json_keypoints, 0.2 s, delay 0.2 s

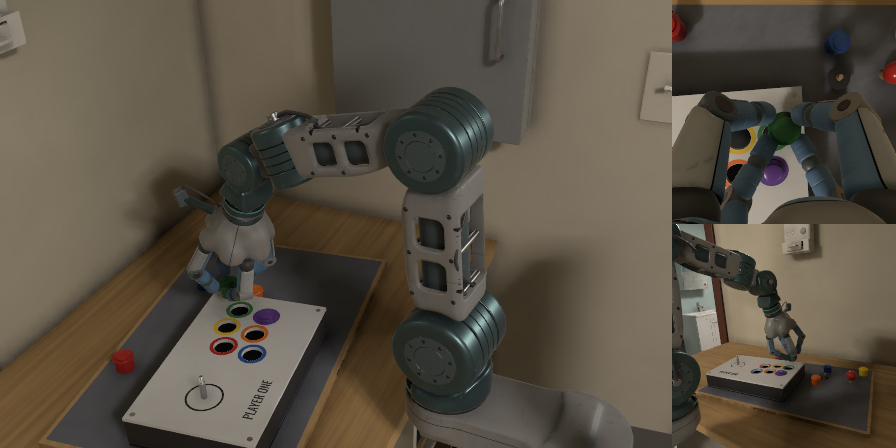R 597 -136 117, 33 -17 -93, -70 -71 -12, 28, tips 0 -24 157, 23 0 156, 0 23 157, -22 0 156. Base. Camera 77 755 821, 30 -80 -51, -94 -33 -4
{"arm": {"points": [557.7, -115.8, 228.1, 614.0, -118.7, 119.4, 580.3, -152.9, 113.6], "thumb": [0.0, -24.1, 156.9], "index": [22.7, 0.0, 156.4], "middle": [0.0, 23.3, 156.5], "ring": [-22.4, 0.0, 156.4]}, "base": [0.0, 0.0, 0.000]}

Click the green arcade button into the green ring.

{"arm": {"points": [540.5, -110.6, 217.2, 590.9, -117.3, 107.2, 567.7, -141.7, 103.2], "thumb": [0.0, -19.4, 155.0], "index": [15.9, 0.0, 153.9], "middle": [0.0, 16.7, 153.6], "ring": [-17.3, -1.0, 154.4]}, "base": [-0.1, 0.0, 0.000]}
